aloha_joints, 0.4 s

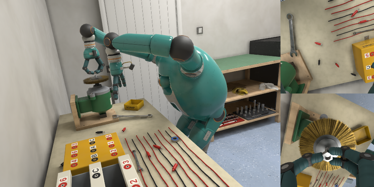R joints 138 31 -73 52 105 -109 -149, 566 5 1078, -1 -1 -100, -91 -42 1, 9, tips 0 -15 129, 12 11 130, -12 11 131. L joints 133 84 -84 102 -68 98 118, 488 277 1018, 0 0 -100, 34 94 0, 126, tips 0 99 128, 12 -101 129, -12 -101 130. Torso joints 377. Base. Camera 631 1170 1282, -25 -92 -29, -95 29 -12
[2.320, 1.475, -1.472, 1.785, -1.183, 1.708, 2.051, 1.00, 0.000, 0.099, 0.128, 0.012, -0.101, 0.129, -0.012, -0.101, 0.130, 2.413, 0.538, -1.274, 0.912, 1.833, -1.897, -2.608, 0.07, 0.000, -0.015, 0.129, 0.012, 0.011, 0.130, -0.012, 0.011, 0.131, 0.377, 0.000, 0.000, 0.000]

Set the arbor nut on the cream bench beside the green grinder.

[2.320, 1.473, -1.472, 1.787, -1.183, 1.707, 2.054, 1.00, 0.000, 0.102, 0.125, 0.012, -0.102, 0.128, -0.012, -0.102, 0.128, 2.438, 0.668, -1.312, 1.085, 1.918, -1.886, -2.550, 0.00, 0.000, -0.009, 0.126, 0.012, 0.007, 0.128, -0.012, 0.006, 0.128, 0.377, 0.000, 0.000, 0.000]
